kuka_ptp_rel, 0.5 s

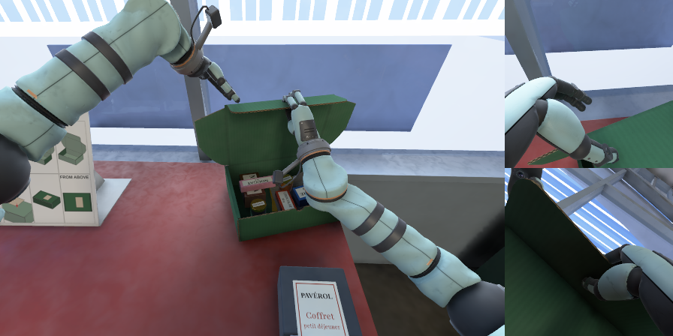R joints 63 32 -37 93 -45 -42 107, 704 -58 1070, 96 27 -13, 12 3 99, 0, tips 14 51 99, 17 61 105, 4 61 105. L joints 106 44 -54 61 105 -83 97, 711 65 1102, 1 -66 -75, -95 -25 21, 65, tips 12 -1 105, 17 -78 105, 3 -78 105. Torso joints 158. Base. Head 2 24. Camera 214 4 1282, 79 3 -61, 3 -100 -1

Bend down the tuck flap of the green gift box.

R: PTP_REL {A1 0.06, A2 -0.08, A3 -0.01, A4 -0.12, A5 -0.06, A6 0.03, A7 0.03}
L: PTP_REL {A1 -0.31, A2 0.50, A3 -0.67, A4 3.94, A5 -0.90, A6 0.19, A7 3.60}
L: GRIP(65.2)
